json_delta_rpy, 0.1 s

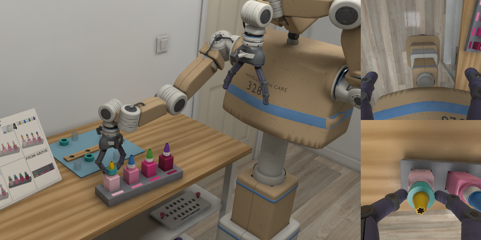R 482 -378 124, -1 -1 -100, -100 9 1, 39, tips 0 -28 146, 0 28 147. L 283 19 509, 0 0 -100, 0 -100 0, 126, tips 0 75 146, 0 -74 147. Base. Camera 1281 675 973, -66 -61 -44, -70 71 7

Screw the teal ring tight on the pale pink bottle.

{"right": {"rotation": {"roll": 0.2, "pitch": 0.1, "yaw": 12.1}, "grip": 0.41}}
